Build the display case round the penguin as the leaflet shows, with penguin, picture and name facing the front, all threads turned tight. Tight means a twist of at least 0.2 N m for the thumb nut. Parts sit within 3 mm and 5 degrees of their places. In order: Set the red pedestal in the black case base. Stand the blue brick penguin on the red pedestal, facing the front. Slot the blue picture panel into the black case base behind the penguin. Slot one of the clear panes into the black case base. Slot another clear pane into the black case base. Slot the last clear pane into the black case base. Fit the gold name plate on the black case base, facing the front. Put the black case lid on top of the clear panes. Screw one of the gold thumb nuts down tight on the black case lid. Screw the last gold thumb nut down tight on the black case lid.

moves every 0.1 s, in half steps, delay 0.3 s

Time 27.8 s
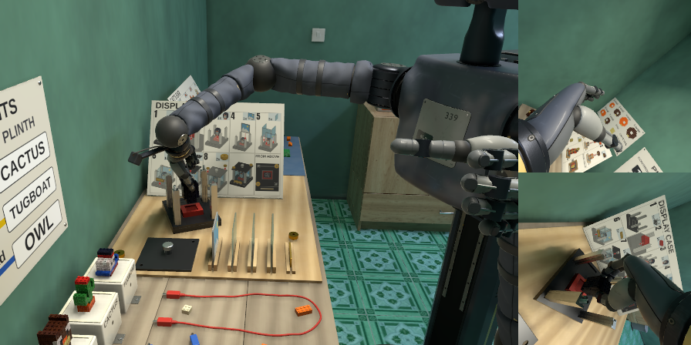C524 R455623509535593515461500592023t515529624i523567626m506567625r490543556l478542551e501553534 L537532334402486488485521597096t515512623i521394624m504394625r487393622l472396602e604623369

hold
hold
R501510502
R502522504
R502526504
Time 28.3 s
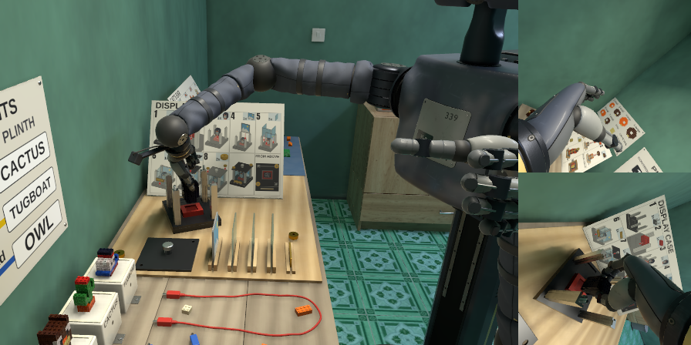C524 R455623509535593515461500592023t515529624i523567625m506567625r490543556l478542551e501552534 L537532334402486488485521597096t515512623i521394624m504394625r487393622l472396602e604623369

R501524502
R500520500
R500514500
hold
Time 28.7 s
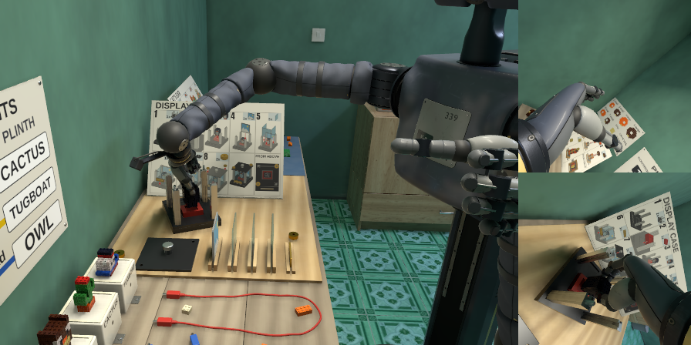C524 R455628510535593515461500592023t515529624i523567625m507567625r490543556l478542551e501555533 L537532334402486488485521597096t515512623i521394624m504394625r487393622l472396602e604623369

R500502500
hold
hold
Rt501507499i499496499m500496499
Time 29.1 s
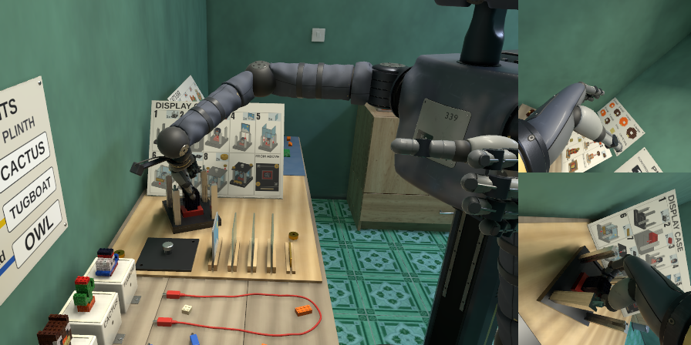C524 R455630510535593515461500592023t515529624i523567625m506567625r490543556l478542551e501556533 L537532334402486488485521597096t515512623i521394624m504394625r487393622l472396602e604623369

Rt500501500i500500501m500500501
Rt500499500i500502500m500502500
Rt500498500i500503500m500503500
Rt500497499i500504499m500504499
Rt500497500i500503500
